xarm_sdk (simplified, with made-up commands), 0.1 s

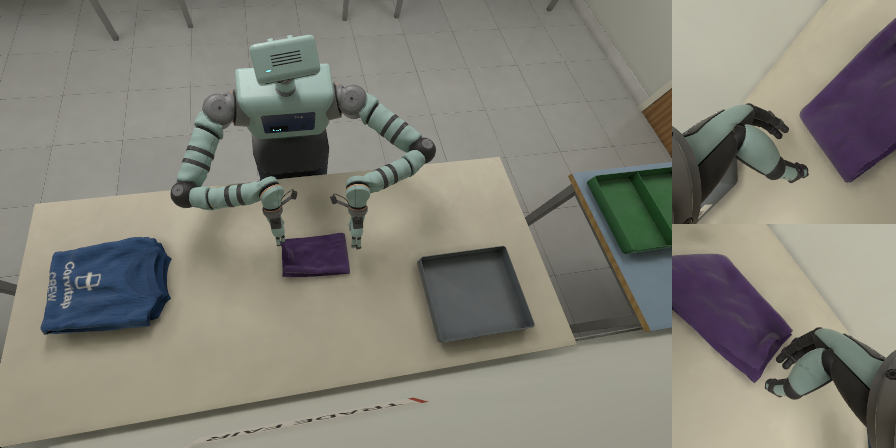R 499 -76 79, -11 -1 -99, 99 0 -11, 26, tips 13 20 104, 18 59 105, 4 59 105. L 546 179 88, 0 0 -100, -100 0 0, 51, tips 13 -7 105, 18 -71 106, 3 -72 105. Base. Camera 955 -18 1202, -39 12 -92, 15 99 6
right.set_servo_cartesian([498.7, -75.5, 78.7, -173.8, 0.3, 90.0])
right.set_gripper_position(274)
right.move_thumb(12.8, 20.1, 104.4)
right.move_index(17.7, 58.5, 105.2)
right.move_middle(3.6, 58.7, 105.3)
left.set_servo_cartesian([546.2, 178.5, 88.0, 180.0, -0.2, -89.8])
left.set_gripper_position(542)
left.move_thumb(12.6, -7.4, 104.7)
left.move_index(17.8, -71.2, 105.5)
left.move_middle(3.2, -71.6, 105.4)
base.move(0.0, 0.0, 0.0)

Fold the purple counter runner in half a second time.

right.set_servo_cartesian([515.9, -54.6, 73.4, -171.7, 0.1, 90.1])
right.set_gripper_position(272)
right.move_thumb(12.5, 19.9, 104.5)
right.move_index(17.7, 58.0, 105.2)
right.move_middle(3.6, 58.1, 105.3)
left.set_gripper_position(543)
left.move_thumb(12.7, -8.0, 104.6)
left.move_index(17.8, -71.5, 105.5)
left.move_middle(3.2, -71.8, 105.4)
base.move(0.0, 0.1, 0.0)
